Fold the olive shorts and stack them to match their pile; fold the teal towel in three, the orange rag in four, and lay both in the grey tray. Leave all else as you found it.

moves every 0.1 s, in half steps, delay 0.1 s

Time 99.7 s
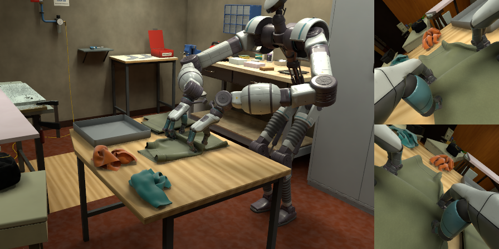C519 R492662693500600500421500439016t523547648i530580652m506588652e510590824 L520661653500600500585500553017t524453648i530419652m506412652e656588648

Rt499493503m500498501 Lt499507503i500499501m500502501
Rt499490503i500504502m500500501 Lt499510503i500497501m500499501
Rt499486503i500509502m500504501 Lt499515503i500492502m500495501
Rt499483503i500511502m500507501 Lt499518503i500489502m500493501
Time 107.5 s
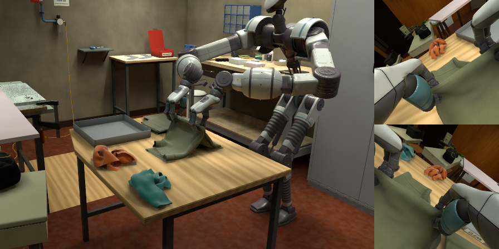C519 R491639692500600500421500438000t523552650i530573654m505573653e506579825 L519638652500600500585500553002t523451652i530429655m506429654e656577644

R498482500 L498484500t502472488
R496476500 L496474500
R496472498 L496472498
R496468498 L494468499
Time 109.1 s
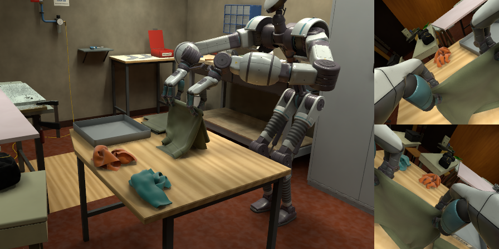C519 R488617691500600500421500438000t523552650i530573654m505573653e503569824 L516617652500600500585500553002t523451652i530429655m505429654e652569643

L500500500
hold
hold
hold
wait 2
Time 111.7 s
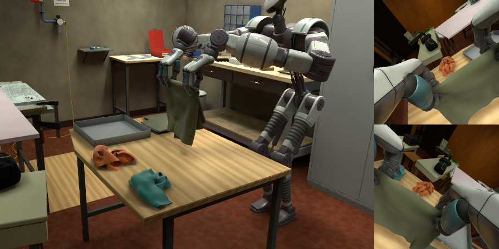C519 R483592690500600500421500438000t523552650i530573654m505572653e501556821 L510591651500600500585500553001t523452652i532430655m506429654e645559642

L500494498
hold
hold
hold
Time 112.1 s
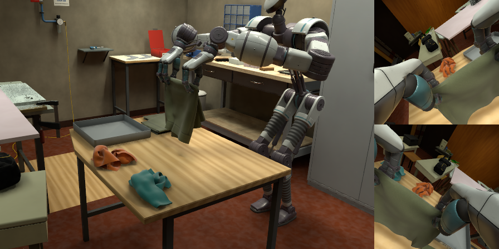C519 R482590690500600500421500438000t523552650i530573654m505572653e501556821 L510589650500600500585500553001t523452652i532430655m506429654e644558642

hold
hold
hold
hold
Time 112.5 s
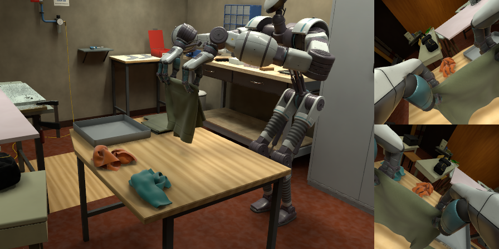C519 R482590690500600500421500438000t523552650i530573654m505572653e501556821 L510589650500600500585500553001t523452652i532430655m506429654e644558642

hold
hold
hold
hold
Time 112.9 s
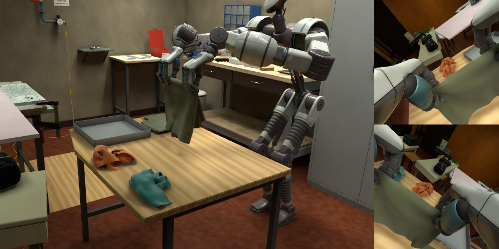C519 R482590690500600500421500438000t523552650i530573654m505572653e501556821 L510589650500600500585500553001t523452652i532430655m506429654e644558642

hold
hold
hold
hold
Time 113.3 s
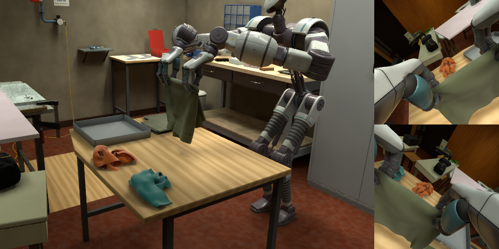C519 R482590690500600500421500438000t523552650i530573654m505572653e501556821 L510589650500600500585500553001t523452652i532430655m506429654e644558642

hold
hold
hold
hold
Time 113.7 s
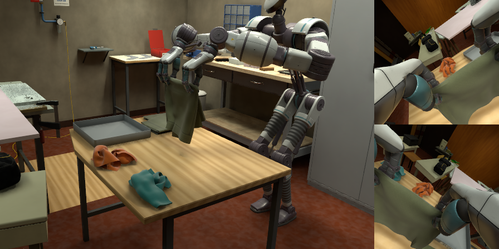C519 R482590690500600500421500438000t523552650i530573654m505572653e501556821 L510589650500600500585500553001t523452652i532430655m506429654e644558642

hold
hold
hold
hold
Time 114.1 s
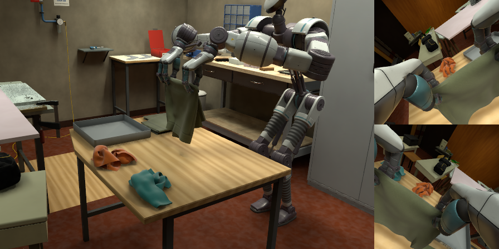C519 R482590690500600500421500438000t523552650i530573654m505572653e501556821 L510589650500600500585500553001t523452652i532430655m506429654e644558642

hold
hold
hold
hold
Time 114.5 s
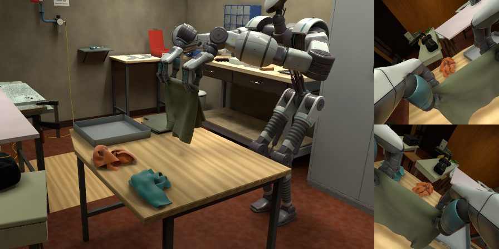C519 R482590690500600500421500438000t523552650i530573654m505572653e501556821 L510589650500600500585500553001t523452652i532430655m506429654e644558642

hold
R493496509 L493496509
R484492516 L484492516
R476490523 L478490522
R475490525 L477490525
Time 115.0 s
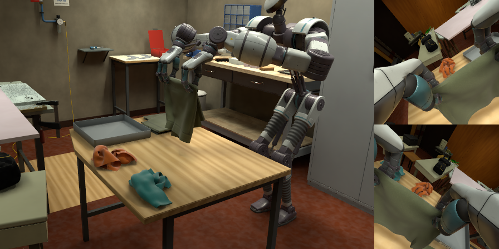C519 R481589691500600500421500438000t523552650i530573654m505572653e501555822 L508589652500600500585500553001t523452652i532430655m506429654e642558643

R475490525e495490525 L475490527500498500500
R473490525e495488527 L475490527
R471488527500498500500 L471490529
R469488529 L469488529
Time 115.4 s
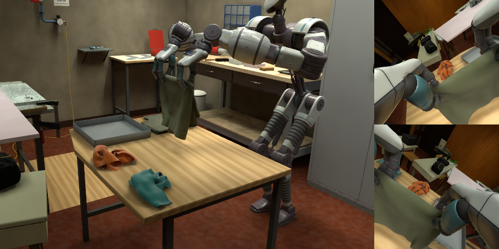C519 R475587697500600500421500438000t523552650i530573654m505572653e500554827 L503587657500600500585500553001t523452652i532430655m506429654e636557645

R465488532 L467488534e461488514
R463490532 L465488534498498500500e461486514
R463490532500498500500 L465490534
R463492534 L465494534
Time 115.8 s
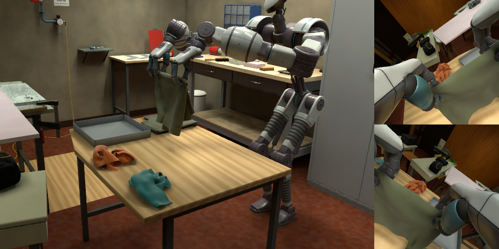C519 R468585703500600500422500438000t523552650i530573654m505572653e499553833 L496584664500600500584500554001t523452652i532430655m506429654e628555648

R461490534 L461490534
R460494537 L460492537
R458496537e497490530 L460496539500498500500
R458498537500498500500 L460498539
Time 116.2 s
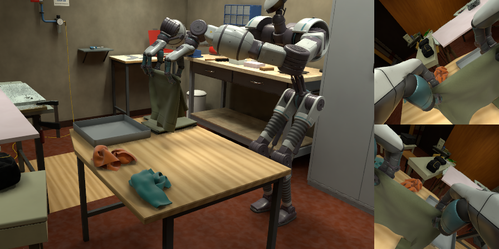C519 R460584710500600500422500437000t523552650i530573654m505572653e498553839 L488583671500600500584500554001t523452652i532430655m506429654e619555652

R456498537 L460498537e458488525
R457500535 L458498537
R455498535 L458498537500498502500
R455500535500498500500 L458500539
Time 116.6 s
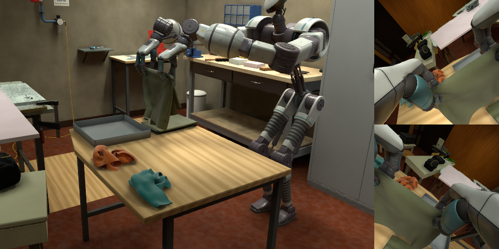C519 R451584718500600500423500436000t523552650i530573654m505572653e498552845 L479583679500600500583500555001t523452652i532430655m506429654e609553658

R457498535 L458500537
R457500535 L459498535
R457500533 L461500532498498500500
R459500531 L461498532e461488532
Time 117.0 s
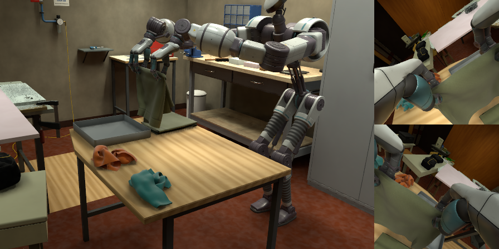C519 R441584726500600500423500436000t523552650i530573654m505572653e498552849 L471583687500600500583500556001t523452652i532430655m506429654e600553665

R461500530500498500500 L461500532e463488532
R461500530 L461500532e465492532
R461500530 L463502530
R463500528e499492510 L465500528500498500500
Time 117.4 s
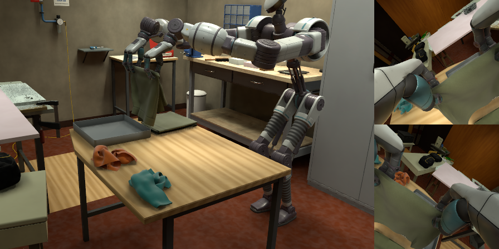C519 R433584732500600500424500435000t523552651i530573654m505572653e499552852 L462583694500600500582500557001t523452652i532430655m506429654e592551672

R466500524498498502500 L469498526
R468500522 L470500523
R472502521 L472502523
R472502521500500500500 L472500521
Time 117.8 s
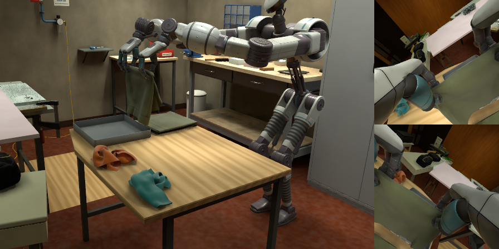C519 R425584737500600500425500434000t523552650i530573654m505572653e499552854 L455584699501600500582499557001t523452652i532430655m506429654e585550679

R474502519 L474500519
R478500516 L480500516500498502500
R487500509 L489500509
hold
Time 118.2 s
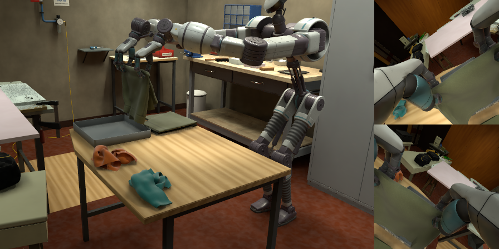C519 R420585741500600500425500434000t523552650i530573654m505572653e499552855 L450584704500600500582500558001t523452652i532430655m506429654e581550685

hold
hold
hold
L500500502
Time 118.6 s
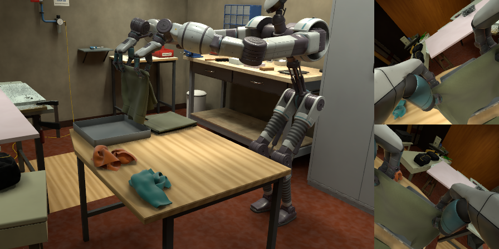C519 R419585742500600500425500434000t523552651i530573654m505572653e499552855 L449584704500600500581500558001t523452652i532430655m506429654e580550685

hold
hold
hold
hold
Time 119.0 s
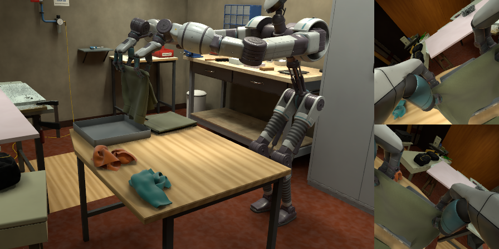C519 R419585742500600500425500434000t523552650i530573654m505572653e499552855 L449584704500600500581500558001t523452652i532430655m506429654e580550685

hold
hold
hold
hold
hold
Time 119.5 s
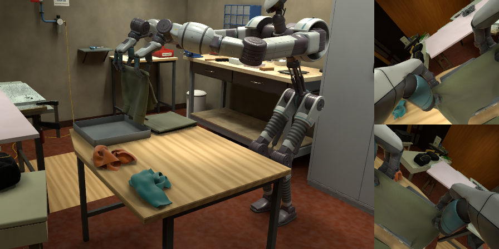C519 R419585742500600500425500434000t523552650i530573654m505572653e499552855 L449584704500600500581500558001t523452652i532430655m506429654e580550685

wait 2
R500508500 L500508500
R500518502 L500518500
R500526502498500502500 L500526500498500502500e506510495
R500526500 L500528502e507510493
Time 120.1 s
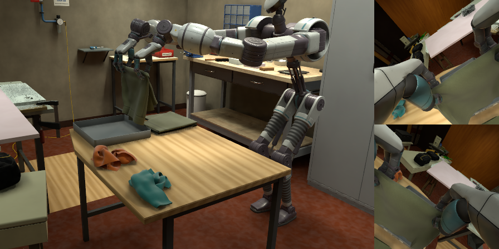C519 R419587742500600500425500434000t523552651i530573654m505572653e499553855 L449586704500600500581500558001t523452652i532430655m506429654e581551685

R502528500498500502500 L502528502498500502500
R504532502 L504530502
R502530502498500502500 L502530500498500502500
R502530502 L502534502
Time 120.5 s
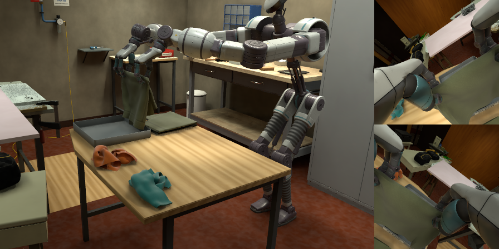C519 R419593742498600499425498434000t523552650i530573654m505572653e499557857 L449592704498600499581502558001t523452652i532430655m506429654e582554684

R504536504496500502500e504512516 L504536504498500504500
R507538505496498504500 L507536505496500504500
R509538507496500504500 L511538507
R513538509496500504500 L513538511498502504500
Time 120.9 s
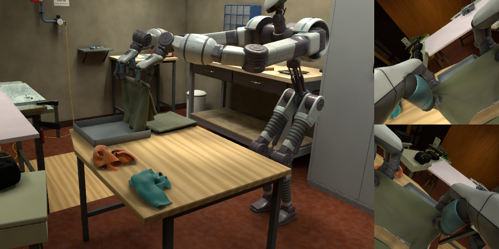C519 R420601742496600497425495434000t523552650i530573654m505572653e500559860 L450600705496600497581505558001t523452652i532430655m506429654e583559683

R513536513496500504500 L515538512496502504500
R518534514494500505500 L518534514496500504500e513520489
R522532518494500505500 L522530518497500506500e516516484
R527528523494500505500 L528530521497500506500
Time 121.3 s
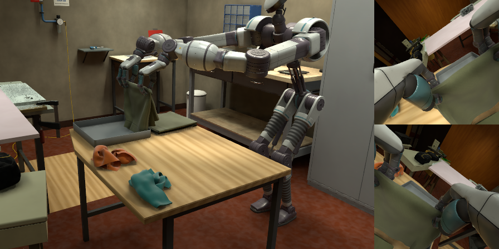C519 R423608745493600494425491434000t523552650i530573654m505572653e502564866 L453608707493600495581509557001t523452652i532430655m506429654e586564681

R531524525495500507500 L533524527495500507500
R535524528493500507500 L535524526495500507500
R537524530493500507500 L535524530495500509500
R537524530493500507500e518506556 L535522530495500509500e521520486
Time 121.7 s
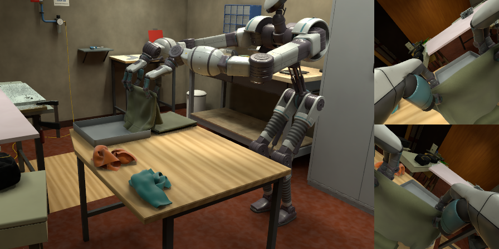C519 R429614749488599490426484435000t523552650i530573654m505572653e505568876 L459613712487599491581516557001t523452652i532430655m506429654e591569677

R537522528493498507500 L537520530493500509500e517516488
R537520530493498509500 L537520530493500507500e517518490
R537520530493500509500 L540520532493500507500e517520492
R538520532493500509500 L539520530493500509500e517520492
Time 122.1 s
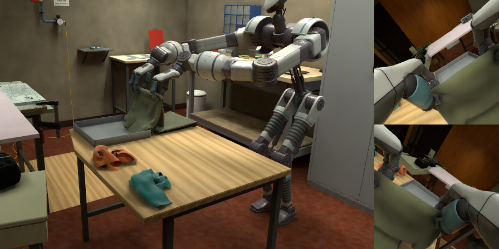C519 R437618756482597484427476436000t523552650i530574654m505572653e509570888 L467618718480597486579524556001t523451652i532430655m506429654e595573675

R537520530491500507500 L537520530493500509500e517520492
R537524530491500507500 L537522530495500509500e514522497
R535524528493500509500 L535524530495500509500e512522499
R535524528493500509500 L535524528493500509500e512522499
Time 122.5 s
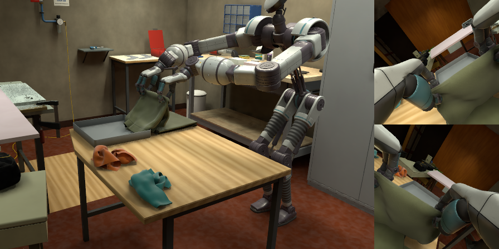C519 R444623762476595479429468438000t523553650i530574654m505572653e515572899 L475622724474595482577532555001t523451652i532430655m506429654e599578673

R535528528493500509500 L535528528493500509500e510524501
R533528527491500509500 L533528529493500509500e510524503
R533526527491500507500 L533528527493500509500e509524505
R533528527493500507500 L533528527493500509500e509524505
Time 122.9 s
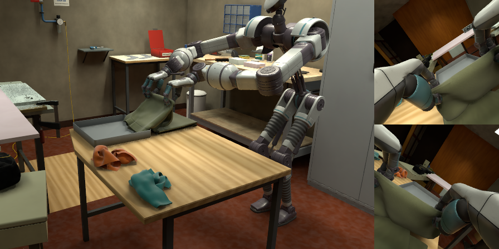C519 R452628767469591473431459440000t523553650i530574654m505572653e521575907 L482627729467592477575540553001t523451652i532430655m506429654e601583673

R531530525493500509500 L533528527493500507500e507524505
R531528523493500509500 L531528527495500507500e507524507
R529528525493500507500 L531528525495500507500e507524507
R529526523493500507500 L529526523493500509500e507524509
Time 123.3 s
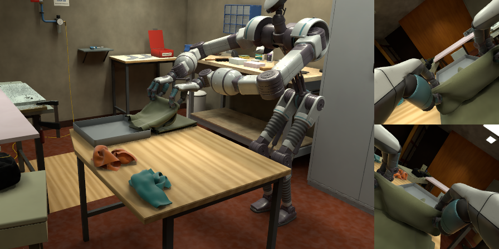C519 R458634773464588469434452442000t523553650i530574654m505572653e527577914 L488633735461588473572547551001t523451652i532430655m506429654e603588674

R528528521493500509500 L528526521493500509500e505524510
R526526521495500509500 L527526523495500509500e505522510
R526526521495500507500 L526526521495500507500e503522510
R524524520493500507500 L524524520495500507500e503520512
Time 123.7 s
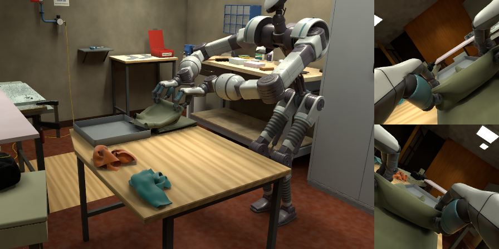C519 R464639777459584464437446444000t523553650i530574654m505572653e532580919 L494639739456584469569554549001t523451652i532430655m506429654e604593676

R524524520493500507500 L524526520495500507500e503520512
R522522518495500507500 L522522518495500507500e503518512
R520522518495500507500 L522522518495500507500e501518510
R520522516495500507500 L522520516495500507500
